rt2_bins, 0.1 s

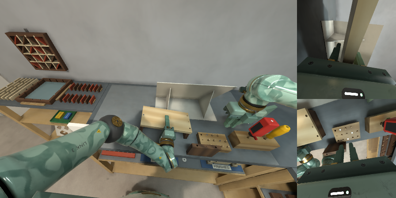R 406 -332 212, -1 0 -100, -1 -100 0, 17. L 477 -64 108, 100 0 0, 0 -16 99, 36. Base. Head 5 46. Camera 129 6 627, 70 6 -72, 8 -100 0

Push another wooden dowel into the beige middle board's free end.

0 128 133 110 128 128 128 215 128 128 128 128 128 128 172 128 128 128 128 128
